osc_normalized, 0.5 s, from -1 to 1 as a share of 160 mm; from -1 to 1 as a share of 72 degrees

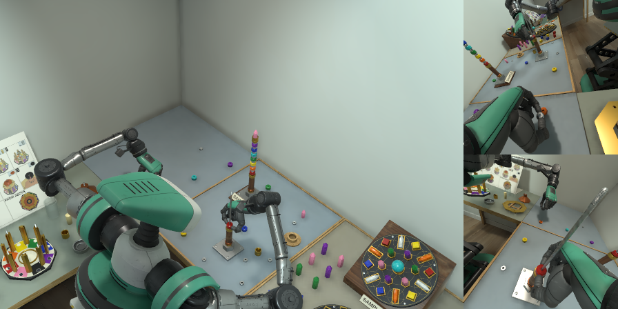R 457 5 880, -31 2 -95, 9 100 -1, 11, tips 18 28 107, 18 64 109, 6 44 67, -10 41 60, -22 41 54. L 389 391 837, -19 -8 -98, -43 90 1, 4, tips 18 -33 106, 18 -60 108, 6 -44 68, -10 -41 60, -22 -41 55. Base. Camera -414 -885 2257, 54 55 -64, 74 -68 4

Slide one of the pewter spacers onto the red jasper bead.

[0.147, -0.060, -0.021, 0.000, -0.006, -0.083, 0.59, -0.002, -0.034, -0.004, -0.006, 0.041, -0.004, -0.001, 0.000, 0.036, 0.001, -0.002, 0.019, -0.002, 0.000, 0.013, 0.127, -0.540, 0.397, -0.009, 0.007, -0.079, 0.99, 0.000, 0.000, 0.000, 0.000, 0.000, 0.000, 0.000, 0.000, 0.000, 0.000, 0.000, 0.000, 0.000, 0.000, 0.000, 0.000, 0.000, 0.000]
